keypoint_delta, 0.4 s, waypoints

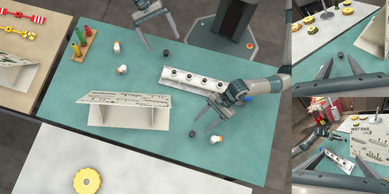R 32 1143 650, 44 65 -63, -89 41 -20, 128. L 215 1382 333, -52 75 -42, -63 0 78, 61. Base. Camera 1476, -4 94 33, 100 4 0

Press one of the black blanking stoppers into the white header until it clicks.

R501500500499500500499499500 L474511483503498494497498502 B500500500
